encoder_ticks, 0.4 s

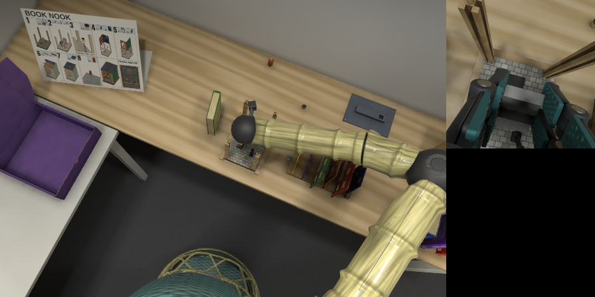R joints 95 27 65 114 59 72 105, 704 -9 157, 42 -8 -91, -16 -99 1, 35. Torso joints 761. Base. Camera 251 -23 1332, 28 8 -96, 27 -96 0
3130,2358,2783,3345,2714,2872,3244,35,761,0,0,2048

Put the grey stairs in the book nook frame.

3078,2339,2755,3272,2661,2813,3230,25,756,0,0,2048
